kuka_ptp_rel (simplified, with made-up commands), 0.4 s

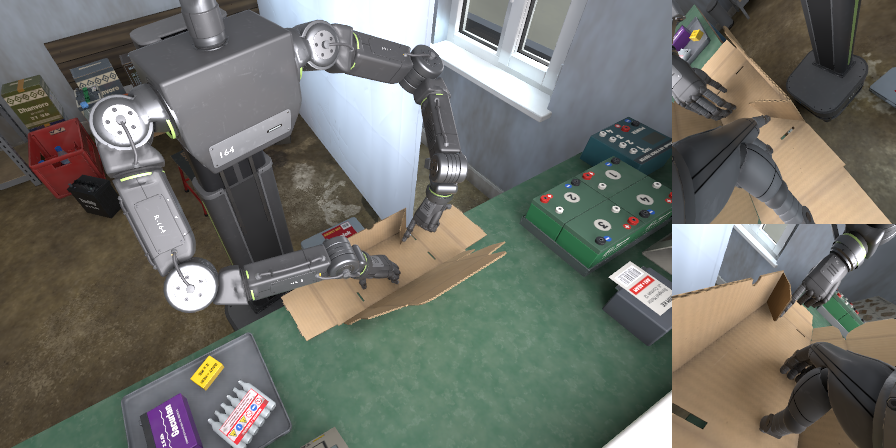R joints 41 14 -81 87 48 -47 -8, 388 112 774, 0 1 -100, 21 98 1, 56, tips 12 4 104, 18 72 105, 3 73 105, -10 74 102, -24 76 92. L joints 22 65 -50 106 71 -69 -66, 367 327 801, 6 42 -90, 13 90 43, 81, tips 15 26 96, 20 -121 81, 4 -34 54, -8 -32 50, -20 -31 45. Torso joints 768. Base. Camera 787 -253 1616, -55 36 -75, 62 78 -8

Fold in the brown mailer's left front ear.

R: PTP_REL {A1 0.01, A2 0.00, A3 0.00, A4 -0.03, A5 0.05, A6 0.01, A7 -0.04}
R: GRIP(54.8)
L: PTP_REL {A1 -1.37, A2 0.87, A3 -0.57, A4 2.99, A5 -1.48, A6 0.75, A7 1.66}
L: GRIP(80.2)
L: SET_index({index_x 5.5, index_y -2.4, index_z -2.7})
